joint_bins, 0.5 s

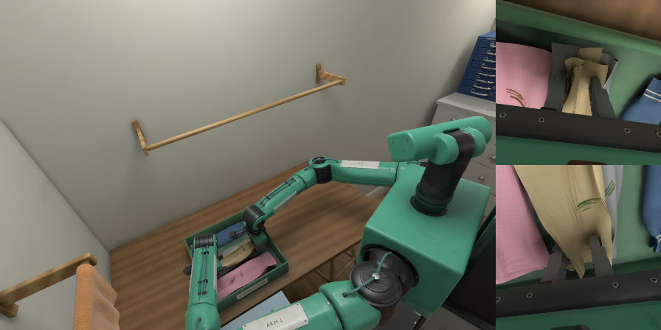R joints 79 -10 -90 73 71 -89 8, 545 201 810, 13 -3 -99, 96 -25 14, 30. L joints 87 65 -100 101 83 -70 -67, 593 396 811, 14 -4 -99, 96 -25 15, 30. Torso joints 548. Base. Camera 29 605 1730, 61 -52 -60, -71 -69 -13

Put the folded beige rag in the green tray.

127 128 132 120 134 128 119 92 128 121 128 119 134 120 124 91 128 128 128 128
